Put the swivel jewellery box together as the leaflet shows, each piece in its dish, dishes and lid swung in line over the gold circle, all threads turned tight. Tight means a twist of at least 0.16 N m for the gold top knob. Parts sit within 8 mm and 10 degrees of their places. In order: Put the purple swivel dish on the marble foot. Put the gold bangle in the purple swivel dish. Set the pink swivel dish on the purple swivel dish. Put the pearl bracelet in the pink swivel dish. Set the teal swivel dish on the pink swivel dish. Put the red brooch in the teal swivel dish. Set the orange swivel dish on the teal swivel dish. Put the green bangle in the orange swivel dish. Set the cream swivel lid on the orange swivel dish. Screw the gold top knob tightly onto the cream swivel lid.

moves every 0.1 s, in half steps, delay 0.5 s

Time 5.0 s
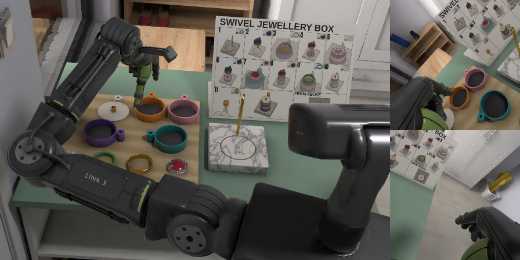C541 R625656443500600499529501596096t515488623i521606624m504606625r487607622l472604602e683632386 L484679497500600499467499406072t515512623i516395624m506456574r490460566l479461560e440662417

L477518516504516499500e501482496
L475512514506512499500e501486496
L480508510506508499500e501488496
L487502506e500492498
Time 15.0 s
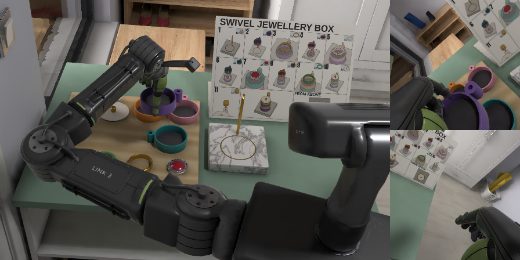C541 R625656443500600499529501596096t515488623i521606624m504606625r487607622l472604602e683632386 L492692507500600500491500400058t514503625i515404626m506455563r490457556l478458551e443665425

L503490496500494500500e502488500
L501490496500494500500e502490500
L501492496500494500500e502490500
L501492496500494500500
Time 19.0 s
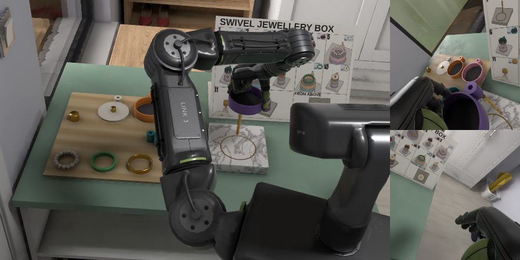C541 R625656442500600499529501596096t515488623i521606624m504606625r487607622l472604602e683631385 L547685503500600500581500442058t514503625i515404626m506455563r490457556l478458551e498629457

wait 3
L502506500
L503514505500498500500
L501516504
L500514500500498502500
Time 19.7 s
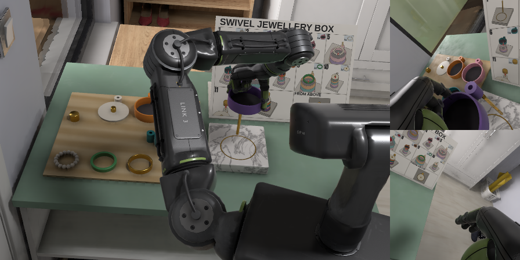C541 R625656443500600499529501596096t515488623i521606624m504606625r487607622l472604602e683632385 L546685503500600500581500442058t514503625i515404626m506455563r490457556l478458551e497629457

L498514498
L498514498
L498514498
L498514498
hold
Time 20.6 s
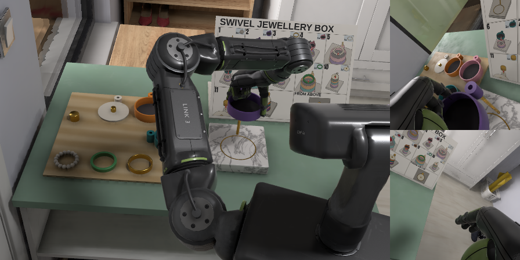C541 R625656442500600499529501596096t515488623i521606624m504606625r487607622l472604602e683631385 L547692504499600500582501443058t514503625i515404626m506455563r490457556l478458551e499632459

L498544500
L498552500e504518509
L498556498
L500556498t504459499
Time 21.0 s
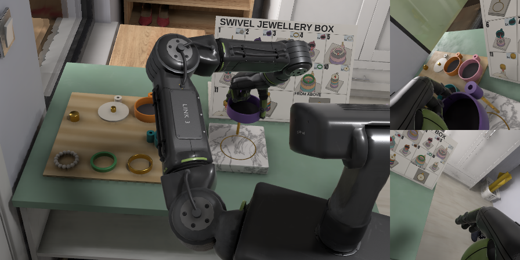C541 R625656442500600499529501596096t515488623i521606624m504606625r487607622l472604602e683631385 L547693504499600500582501443058t514503625i515404626m506455563r490457556l478458551e499633459

L500558498
L498556500
L498550500
L498542500
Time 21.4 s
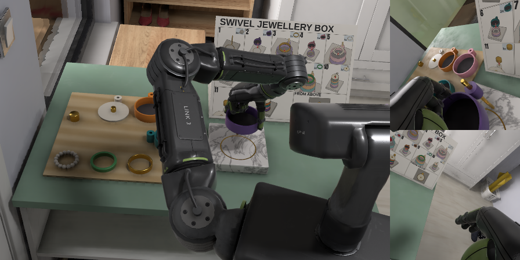C541 R625656443500600499529501596096t515488623i521606624m504606625r487607622l472604602e683631385 L547704504499600499582501443058t514503625i515404626m506455563r490457556l478458551e499637461

L498530498e507510503
L498520500t502469501i502532500
Lt500490501i500511501
L498500500t500501500i500499500
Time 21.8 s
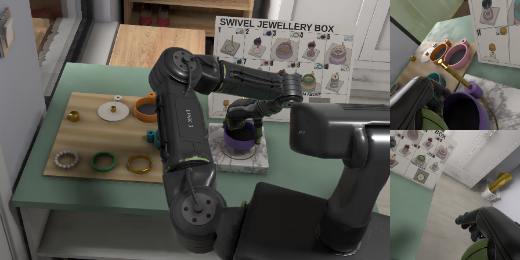C541 R625656443500600499529501596096t515488623i521606624m504606625r487607622l472604602e683631385 L547717504499600499582501443059t515503625i515404626m506455563r490457556l478458551e500643463

L498498500t500503500i500497500
Lt500504500i500495500
Lt501505499i500493498m500501505r500502503l501502502
Lt501504499i500493498m500501506r500503504l501503503
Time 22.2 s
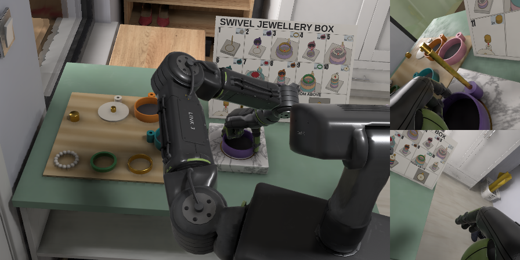C541 R625656442500600499529501596096t515488623i521606624m504606625r487607622l472604602e683632385 L547723504499600499582501443059t515504625i515404626m506455563r490457556l478458551e502646464

Lt501504499i501494498m500500506r500501505l500501504
Lt500501500i501494498m500500506r500500503l500501503
Li500499499m500500506r500500502l500500502
Li500501500r500500502l501500502
Lr500500502
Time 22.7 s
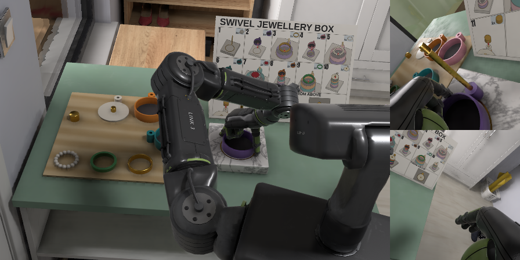C541 R625656442500600500529501596096t515488623i521606624m504606625r487607622l472604602e683632385 L547723504499600500582501443068t515510624i515398625m506456563r490458557l478459551e502646464

Lr500500502l501500502
Lr500500502l500500502
Lr500500502
Lr500500502l500500502
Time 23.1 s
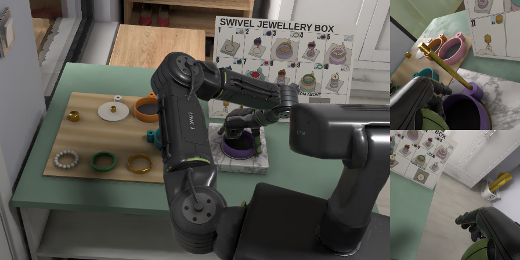C541 R625656443500600499529501596096t515488623i521606624m504606625r487607622l472604602e683632386 L547723504499600500582501443074t515513623i516392623m506456572r490459561l478461556e502646464

hold
hold
hold
hold
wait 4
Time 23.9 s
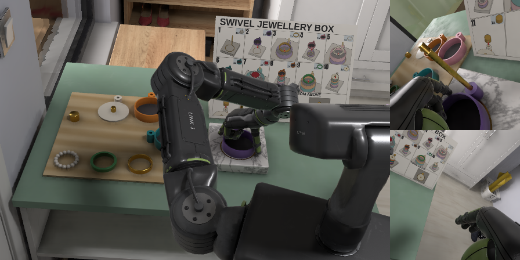C541 R625656443500600499529501596096t515488623i521606624m504606625r487607622l472604602e683632385 L547723504499600500582501443072t515513623i515394623m506456574r490459566l478461560e502646464

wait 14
L500492498
L500486498
L498476498
L498468498
L498456500
L496450497
L485454493500502500500
L466464485500504500500
L441474477500508500500e435480475
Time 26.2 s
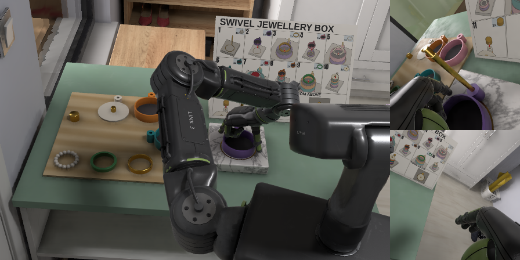C541 R625656443500600499529501596096t515488623i521606624m504606625r487607622l472604602e683632385 L547721504499600500582501443072t515513623i515394623m506456574r490459566l478461560e501645464

L420484469500510500500t500492501i500511502
L409492464500514500500t500486501i500520502
L402498461500518500500t500485502
L402502461500522500500t500490501i499507500
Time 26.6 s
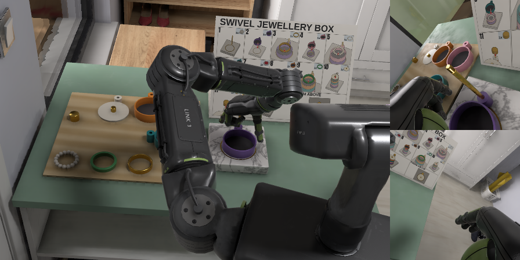C541 R625656443500600499529501596096t515488623i521606624m504606625r487607622l472604602e683632385 L546711504499600500582501442072t515513623i515394623m506456574r490459566l478461560e498641462

L402506461500526500500i499503500
L404512461500524500500t500480498i500516500
L404516459500522500500t500494498i500505500
L406522460500518500500t500499499i500498500
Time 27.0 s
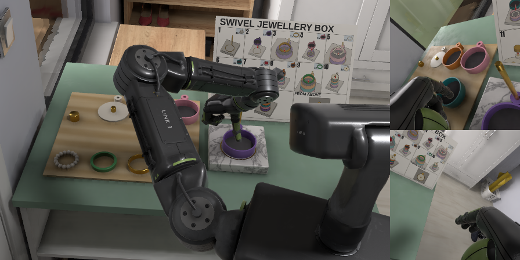C541 R625656442500600499529501596096t515488623i521606624m504606625r487607622l472604602e683632385 L530708497499600500577501436062t515507624i515404625m506456574r490459566l478461560e480639455

L411526465500514502500i500492500
L428530470500510502500
L449532478
L474532489500502502500
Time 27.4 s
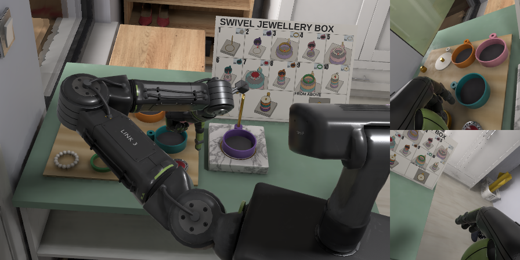C541 R625656443500600499529501596096t515488623i521606624m504606625r487607622l472604602e683632386 L508709489500600500564500423041t515493625i515416625m506456574r490459566l478461560e454648438

L493528497e494502489
L500516498e498494498
L500504498500500500500e500496500
hold
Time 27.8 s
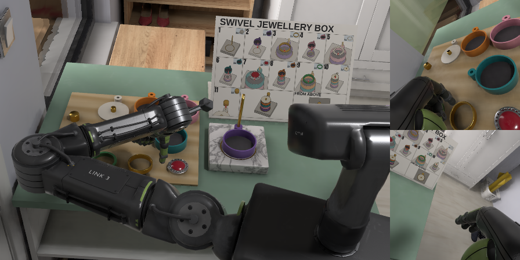C541 R625656442500600500529501596096t515488623i521606624m504606625r487607622l472604602e683632386 L489715481500600500554500416041t515491624i515415625m506456574r490459566l478461560e439668416

hold
L502512500t500493500i500506500
L502528500t500487500i500512500
L500536500t500487500i500512500
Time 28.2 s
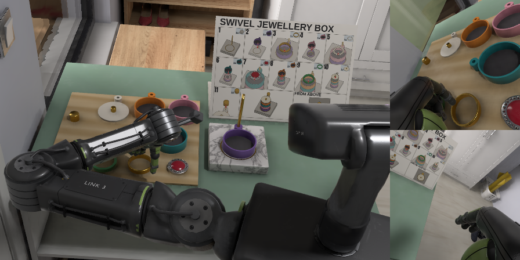C541 R625656442500600500529500596096t515488623i521606624m504606625r487607622l472604602e683631386 L485721480500600500553500415041t515492624i515415625m506456574r490459566l478461560e438671411

L500536500t500490500i500512500
L502528498t500491500i500505500
L502518498t500493500i500506500
L502508498t500497500i500505500
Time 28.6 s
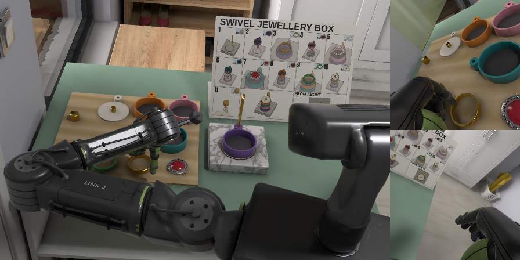C541 R625656442500600500529500596096t515488623i521606624m504606625r487607622l472604602e683632386 L485722480500600500553500415040t515491624i515416625m506456574r490459566l478461560e438670411

L500504498t501495500i500506500
Lt501495500i500506500
Lt501495500i500506500
Lt501493500i501506500
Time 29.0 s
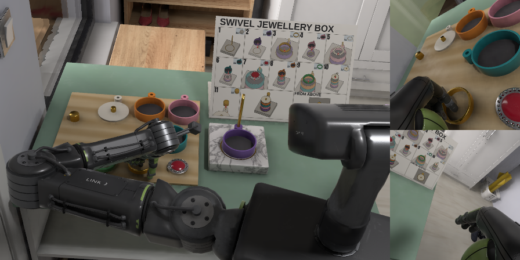C541 R625656442500600500529500596096t515488623i521606624m504606625r487607622l472604602e683632386 L485730480500600500553500415018t515477625i515430626m506456574r490459566l478461560e438670412

Li501506500
Lt501492499i501506500
Lt501490499i501506500
Lt501490499i501507500
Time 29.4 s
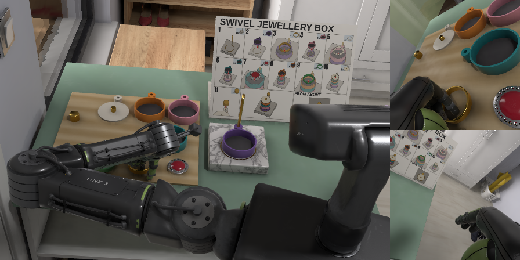C541 R625656442500600500529500596096t515488623i521606624m504606625r487607622l472604602e683632386 L485731480500600500553500415013t514474625i515435626m506456574r490459566l478461560e438670412

hold
Lt500491499i500504499
Lt501492499
Lt501494498i500503499
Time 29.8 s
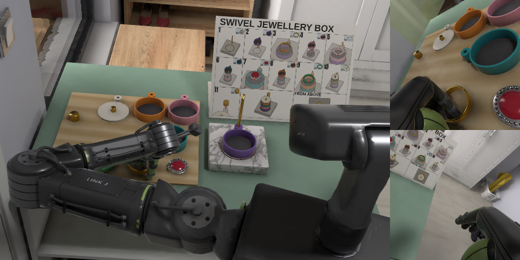C541 R625656442500600500529500596096t515488623i521606624m504606625r487607622l472604602e683632386 L485731480500600500553500415007t514472626i516442626m506456574r490459566l478461560e438670412

Lt501490497i501507498m500500499r500500499l500500499
Lt501486495i502511496m500500497r500500497l501500497
Lt501485495i502511496
Lt501484495i502512495m500500497r500500497
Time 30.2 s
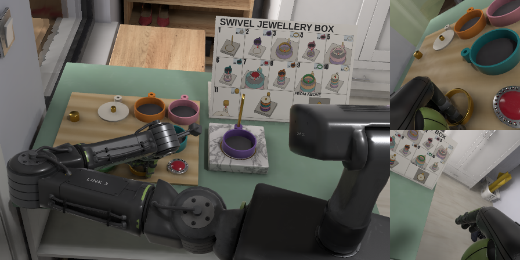C541 R625656442500600500529500596096t515488623i521606624m504606625r487607622l472604602e683632386 L485731480500600500553500415000t515466625i517450625m506456574r490459566l478461560e438670412

L498494500m500500497r500500497l501500498
L500482500m500500497l501500498
L511470504t502485495m500500497r500500497l500500498
L528460505500502500500t503486496m500500497l500500498
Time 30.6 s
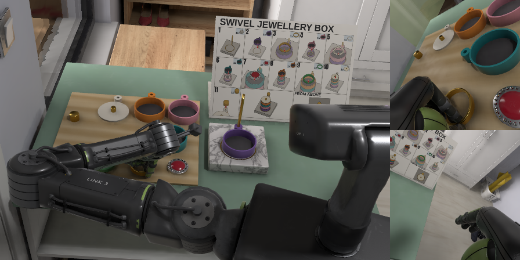C541 R625656442500600500529500596096t515488623i521606624m504606625r487607622l472604602e683632386 L485731480501600500553500415000t515465625i517451625m506456572r490459564l479461558e438670412

L553454512498506500500m500500497r500499497l500500498
L572452518496510499500
L585452524494518497500m500500497r500499497l500499498
L593456526493524497500
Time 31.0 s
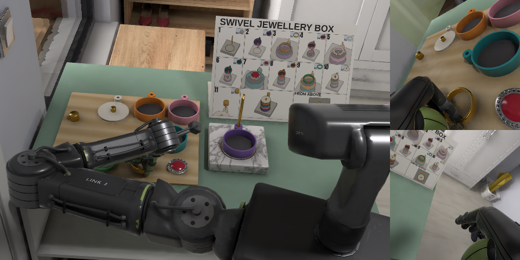C541 R625656443500600499529501596096t515488623i521606624m504606625r487607622l472604602e683632386 L485729480500600500554500416000t514463625i517451625m506456569r490459561l479461555e438670412

L599460525491530496500
L599464525489534496500m500499499r500499499l500499499
L599468525489534496500
L599472527491534496500
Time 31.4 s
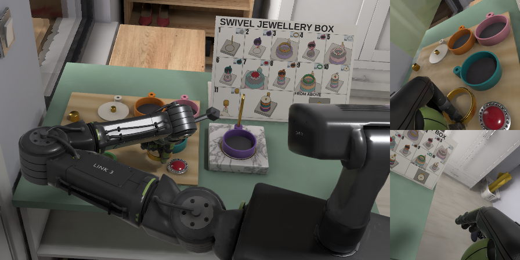C541 R625656442500600500529500596096t515488623i521606624m504606625r487607622l472604602e683632386 L498719484501600498548498412000t514463625i517450625m506456565r490459558l479461553e442664422

L599478527491532496500
L595484524490530498500
L578494519492524498500
L561504514496516499500
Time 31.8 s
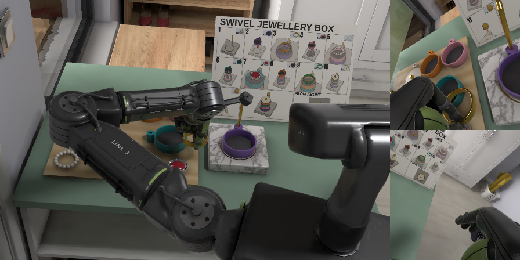C541 R625656443500600499529500596096t515488623i521606624m504606625r487607622l472604602e683632386 L519711489502599489526489404000t514463625i517450625m506456563r490458556l478459551e452655437

L535516507498508500500
L514522503
L502514500
L498502498502500498500
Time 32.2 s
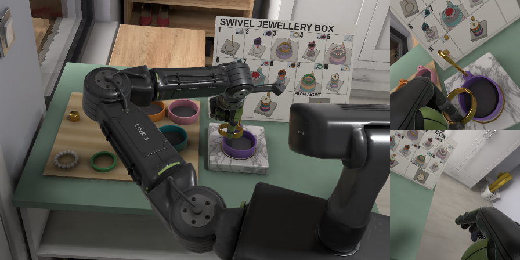C541 R625656443500600499529501596096t515488623i521606624m504606625r487607622l472604602e683632386 L540708495500598481503481402000t514463625i517450625m506455563r490458556l478459551e467649450

hold
hold
L495512503e500500500
L490526508
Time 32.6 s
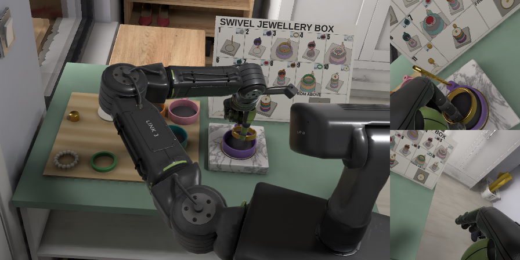C541 R625656443500600499529501596096t515488623i521606624m504606625r487607622l472604602e683631386 L547711497499598479498479402000t514463625i517450625m506455563r490458556l478459551e474649455

L493528507
L498526502
L499522496
L499516494
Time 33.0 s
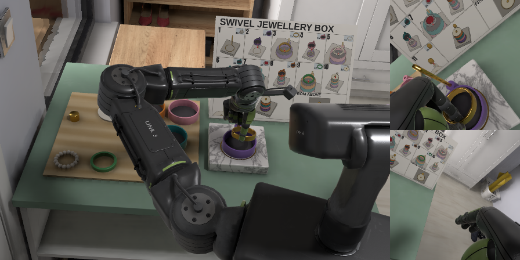C541 R625656442500600500529501596096t515488623i521606624m504606625r487607622l472604602e683631385 L547712497500598480497480402000t514463625i517450625m506455563r490458556l478459551e474649455

L499508496
L501502496
hold
hold
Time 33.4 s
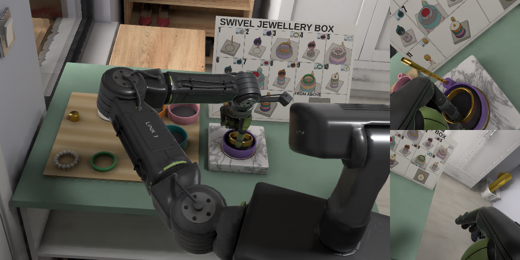C541 R625656443500600499529501596096t515488623i521606624m504606625r487607622l472604602e683631386 L546719498500598479497479402000t514463625i517450625m506455563r490458556l478459551e474651455

Lt503490497i502509497
L500496500t501497499i501503499
L500494502t500501500i500499500
L499492504t500503500i499497500
